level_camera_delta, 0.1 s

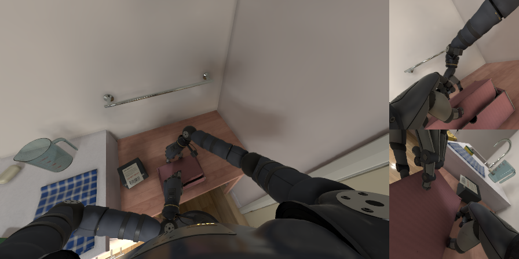R -114 704 322, 0 100 0, -92 0 -40, 26, tips 15 18 124, 15 76 126, 7 44 74, -10 40 66, -22 39 59. L -67 642 200, 10 78 61, 11 61 -79, 27, tips 15 -18 125, 15 -75 125, 6 -44 74, -10 -40 66, -21 -39 60. Base. Head -10 52. Camera 762, 0 79 62, 100 0 0

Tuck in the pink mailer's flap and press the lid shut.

R501500497500499500499t504500500i502499500m499500500r500500500l500500499 L498511501510500504484t495491499i500500500m500501500r500500500l500500500 B500500500
